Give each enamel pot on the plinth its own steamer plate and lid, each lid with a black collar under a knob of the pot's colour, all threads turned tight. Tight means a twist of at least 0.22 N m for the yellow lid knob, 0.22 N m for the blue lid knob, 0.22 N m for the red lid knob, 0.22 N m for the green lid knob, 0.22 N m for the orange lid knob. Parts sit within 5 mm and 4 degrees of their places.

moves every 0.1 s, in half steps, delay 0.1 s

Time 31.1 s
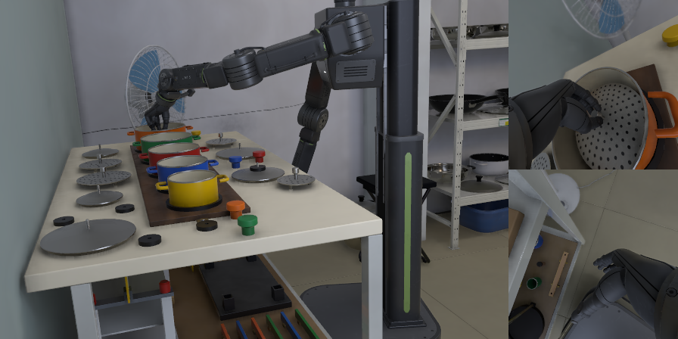C513 R515683725473563427490573567080t513490603i518589604m503590605r489590602l476588586e553569730 L420566668500600500577500436008t512472604i520452605m505450605r491464547l482465543e492515602

hold
hold
L503500497502498501500t501493498i500503499m500503498
L503498497502496501500t500499500i500500501m500501500
Lt500501500i500499500m500499500
L503498499500496500500t500502500i499499500m500498500
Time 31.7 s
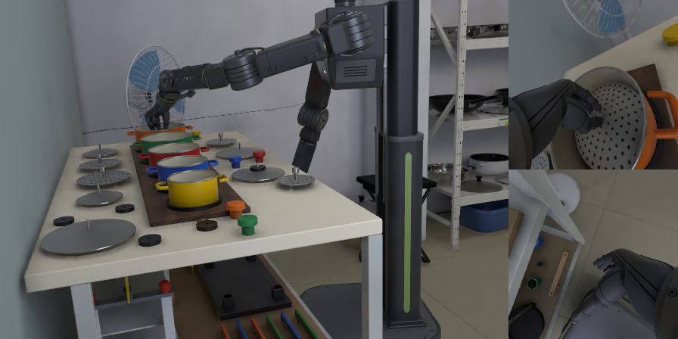C513 R515683725473563427490573567080t513490603i518589604m503590605r489590602l476588586e553569731 L420566668500600500578500437009t512472604i520452605m505450605r491464547l482465543e492515602

L503496499t500502500i500498499m500498500
L503490499t500502500i500497500m500497500
L503472499t501508500i500490500m500492500r500501503l500500502
L509450499t501507500i500490500l500501503
L530430504r500502506l501502505
